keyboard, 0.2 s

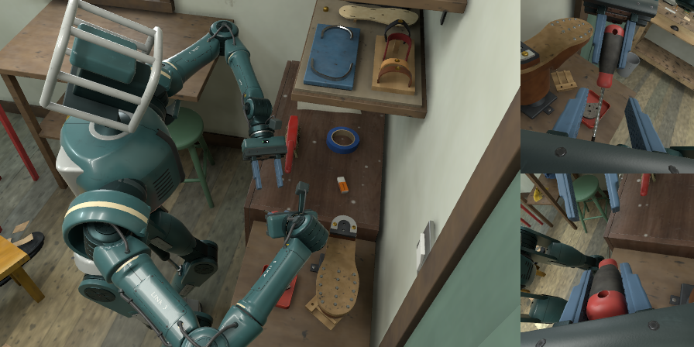R 49 916 654, -25 68 69, 96 11 24, 32. L 26 904 748, 14 44 -89, -97 -10 -21, 45. Base. Camera 1186, 0 76 65, 100 0 0

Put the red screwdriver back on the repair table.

R> x32 L> d3 f6 s11 j1
